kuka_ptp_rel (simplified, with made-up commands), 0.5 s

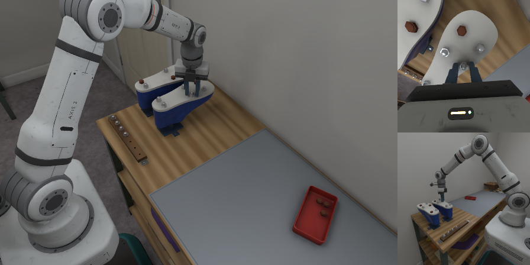R joints -19 34 91 0 55 153, 605 192 155, 0 0 -100, 72 -69 0, 26. Torso joints 441. Base. Camera 148 -484 810, 40 55 -73, 82 -57 2

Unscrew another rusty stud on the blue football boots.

PTP_REL {A1 -1.78, A2 4.33, A3 -11.62, A4 -0.01, A5 7.21, A6 -8.46}
